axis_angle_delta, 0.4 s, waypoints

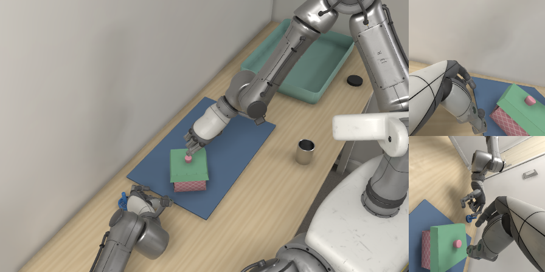R 556 14 992, 46 5 -88, -11 99 0, 28, tips 14 20 134, 17 82 136, 6 47 80, -11 43 71. L 574 156 882, 27 -81 -53, -95 -32 1, 31, tips 14 -18 123, 17 -83 125, 7 -47 80, -11 -44 71. Base. Camera -59 542 1850, 52 -47 -71, -68 -74 -1

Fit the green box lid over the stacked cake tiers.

done
